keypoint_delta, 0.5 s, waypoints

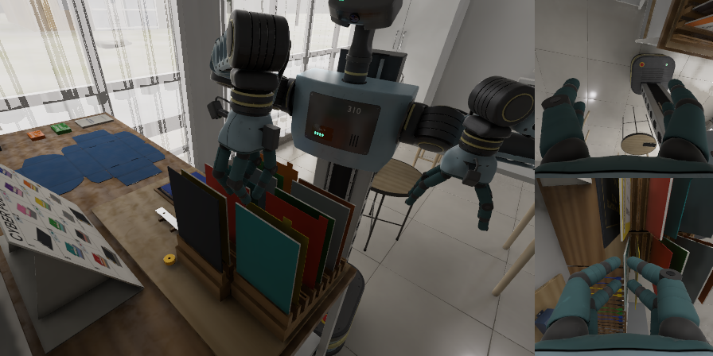R -26 268 374, -7 100 -6, 67 9 74, 7, tips 19 -12 131, 19 12 131, -19 12 131, -19 -12 131. L 385 343 445, 0 100 0, -85 0 53, 112, tips 19 66 131, 19 -66 131, -19 -66 131, -19 66 131. Base. Camera 576, 3 55 84, 100 -5 0

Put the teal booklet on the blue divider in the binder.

R507540493503499499497499493t500500500i500500500m500500500r500500500 L499500501 B500500500
